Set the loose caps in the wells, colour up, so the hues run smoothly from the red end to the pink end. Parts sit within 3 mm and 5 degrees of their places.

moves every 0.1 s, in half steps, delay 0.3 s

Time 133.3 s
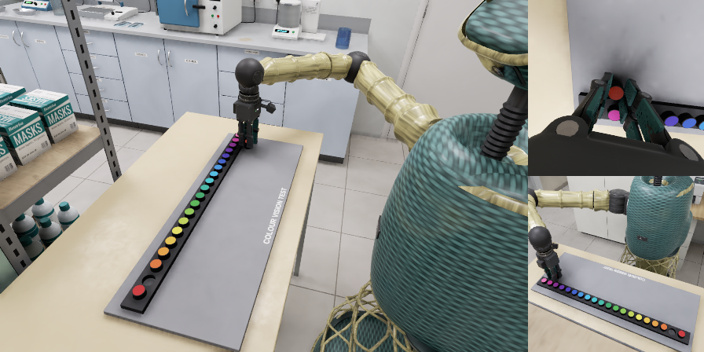C537 R492647494500600500461500408023e589603563

R499468496
R495456483
R490452466502504498500e466482488
R479462437500508498500e443482479
R471482413500510500500e426480470
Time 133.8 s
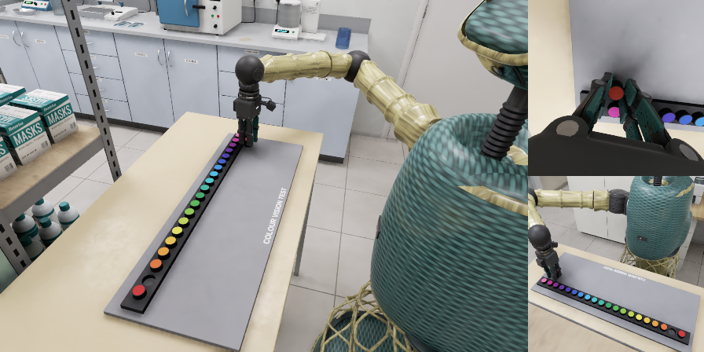C537 R492644494500600500461500408022e588602563

R466494400500514500500e417480464
R466498396500518500500e414484460
R467498394500522500500
R467500394500526502500
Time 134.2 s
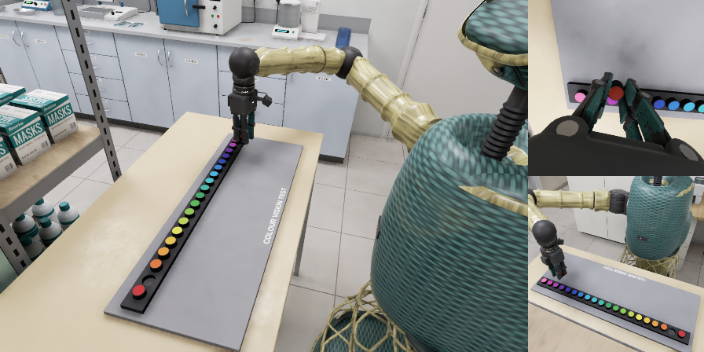C537 R489636484500600500458500409022e577597558

R466500396500528502500
R466500396500530500500e417486442
R466500396500534500500
R466502396500536502500
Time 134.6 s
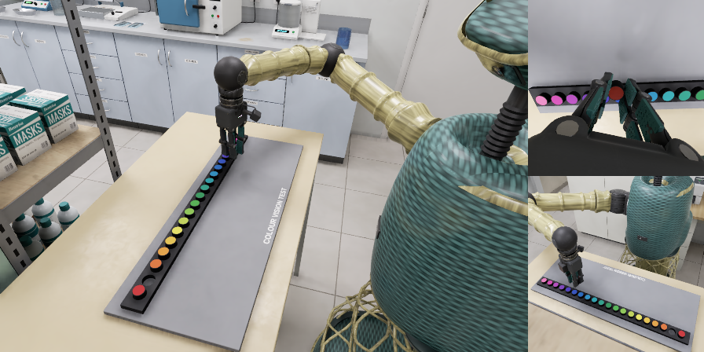C537 R481636459500600501443501418022e558593548

R466500396500536502500
R466500396498538502500e430484428
R464500396498538502500e433486424
R466500398500538502500e436484419
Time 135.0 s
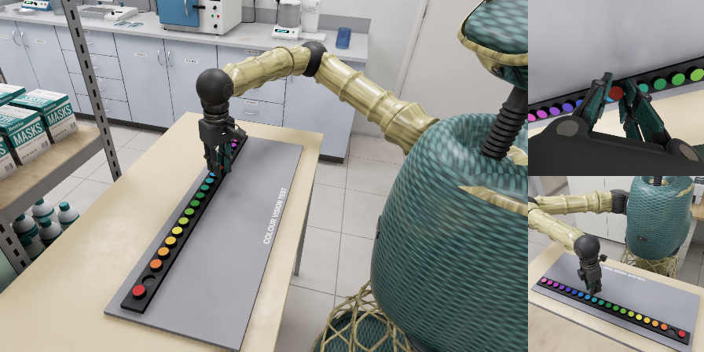C537 R474636439501600501427501432022e541588534

R466500396500540502500e440480416
R466500396500538502500e445480414
R466500398500536502500e447486413
R466500398500536502500e450490409
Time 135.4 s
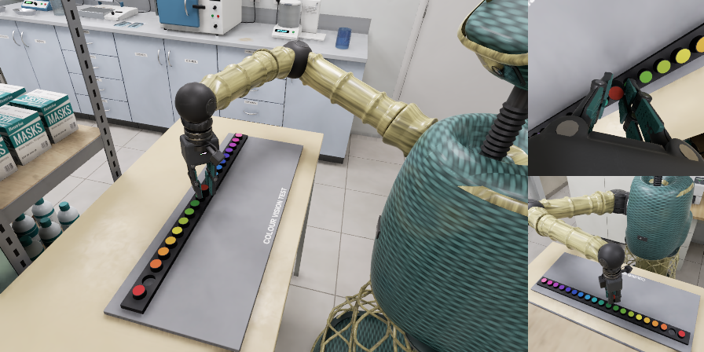C537 R466636414501600501409501459022e526584517

R466500396500534502500
R466500396500532502500
R466500398500530502500
R467500402500526502500
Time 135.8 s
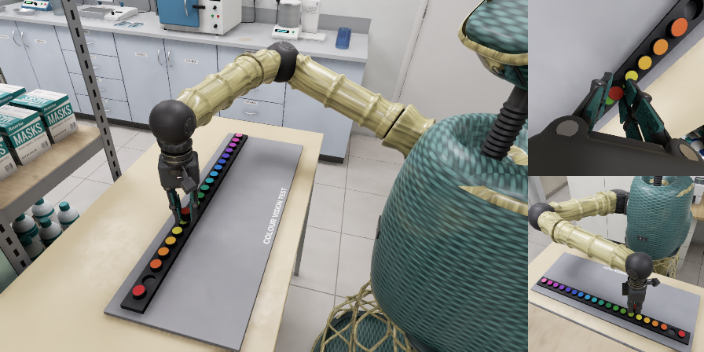C537 R459636391501600501401501486022e514581497

R470502411497522504500
R473504424497520504500
R480512443500516502500
R485522461500512502500
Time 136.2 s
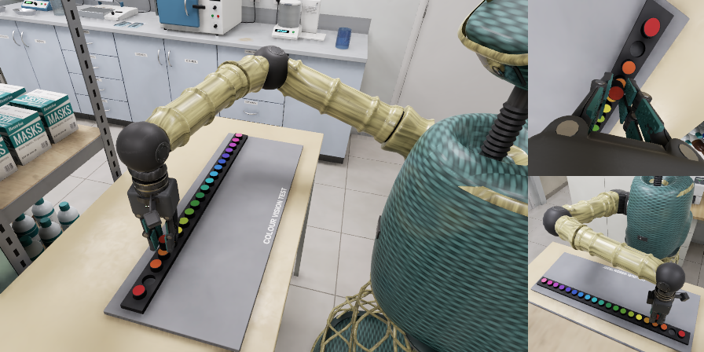C537 R453637372501600501400501506022e506578475

R490524480500510502500
R497520493
R500512500
hold
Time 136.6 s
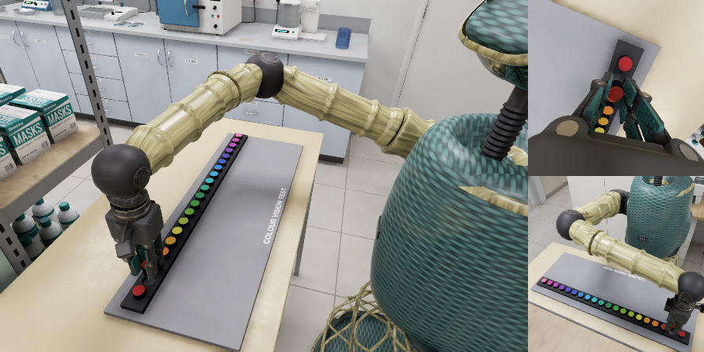C537 R447639356500600501402500521022e502579462

hold
hold
R500506500
R500514500e497514504
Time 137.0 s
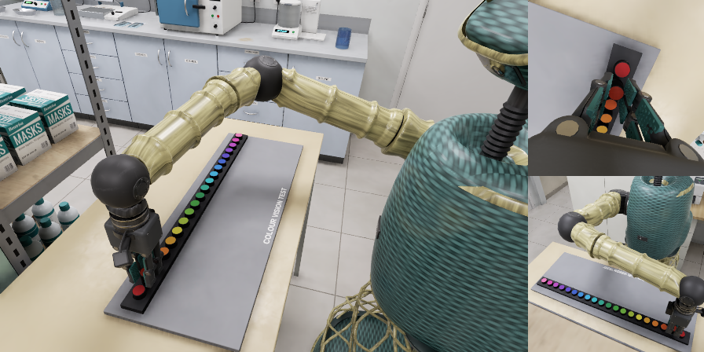C537 R447642355500600501403500523022e502580461

R500520500
R500520502
R500516500
hold
hold
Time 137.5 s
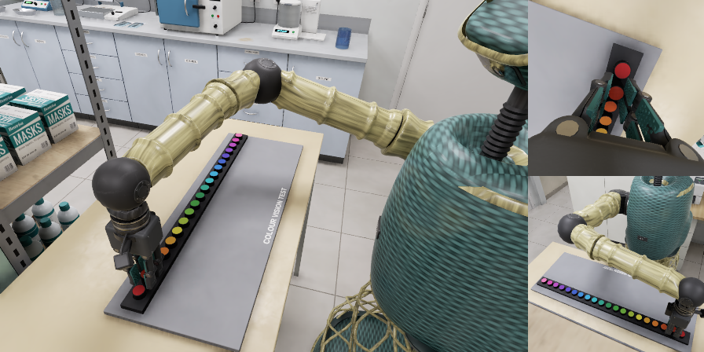C537 R447645355500600501403500523022e501582461

hold
R500500500500502500513
hold
R500500500500500500500
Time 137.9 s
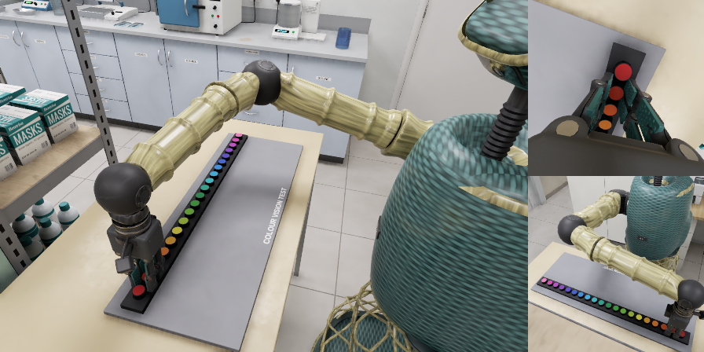C537 R447647355500600501403500523022e501583461

hold
R500496500
R502482500
R504466499
R508450499
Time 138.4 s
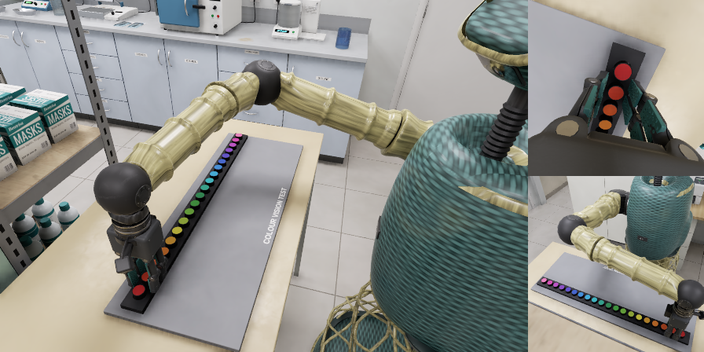C537 R447647355500600501403500523036e501583461

R514442501500500500524
R524436502
R534432502500500500540
R544434504500500498531
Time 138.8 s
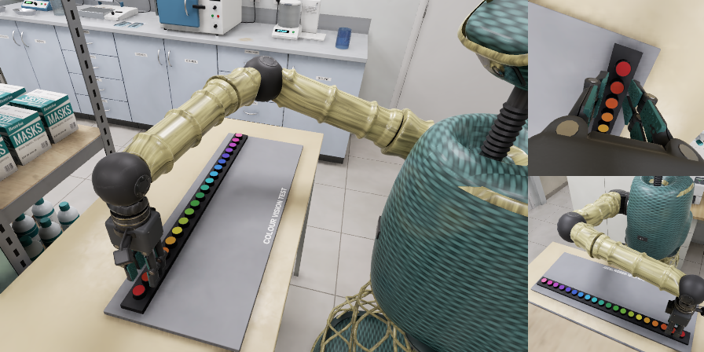C537 R448640355500600500403500523036e502579461

R550438507500500498536
R553444508
R558450507
R554460506
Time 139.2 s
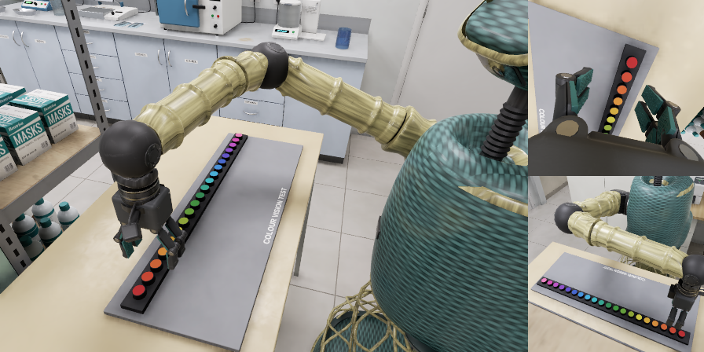C537 R455626356500600501403500523085e505571464

R542468506e511486516
R524484504
hold
R500500498
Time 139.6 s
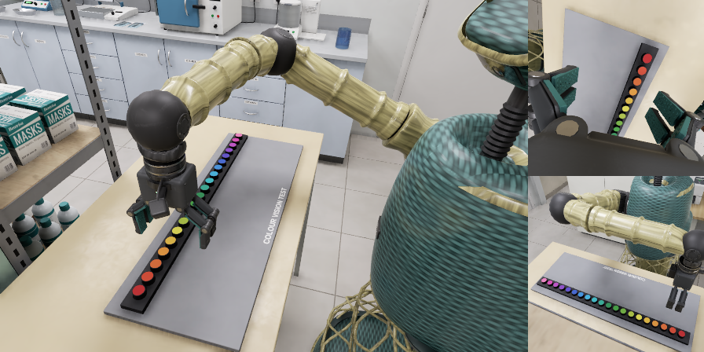C537 R466615357499600500403499523112e509564469

hold
hold
hold
hold
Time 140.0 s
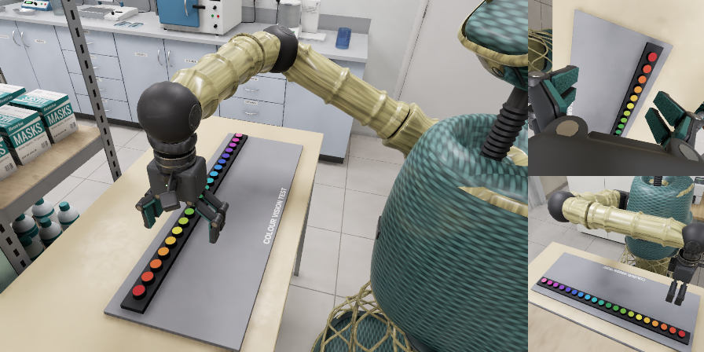C537 R469613358500600500403500523112e510563470

hold
hold
hold
hold
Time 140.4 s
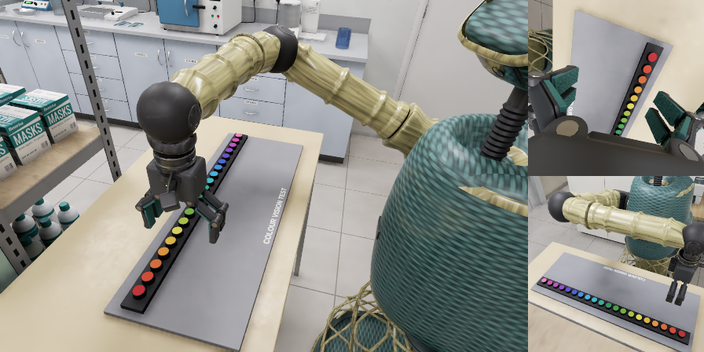C537 R469613358500600500403500523112e510563470

hold
hold
hold
hold
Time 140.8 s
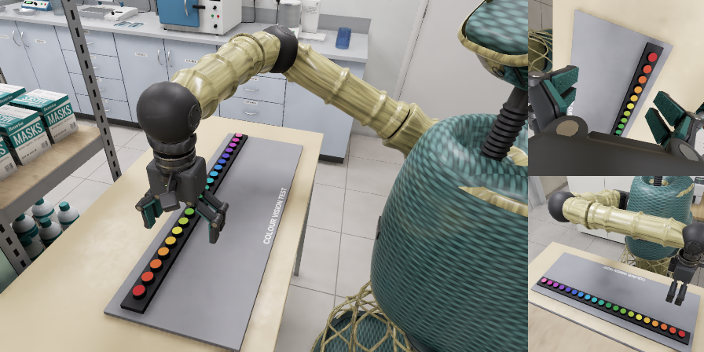C537 R469613358500600500403500523112e510563470

done
